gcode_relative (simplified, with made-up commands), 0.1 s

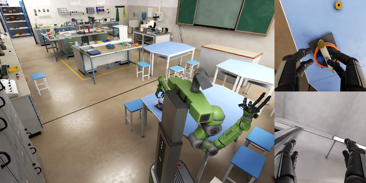R 325 -238 693, -9 -8 99, -99 -8 -9, 126, tips 18 -74 147, 18 74 147, -18 74 147, -18 -74 147. L 39 700 148, 1 0 -100, 100 4 1, 40, tips 18 28 146, 18 -28 146, -18 -28 146, -18 28 147. Base. Camera -598 -882 1233, 18 84 -51, 98 -20 0

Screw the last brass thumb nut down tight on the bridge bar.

T2 G91 G1 X0.1 Y0.0 Z1.3 A0.0 B0.0 C0.0 S40.5
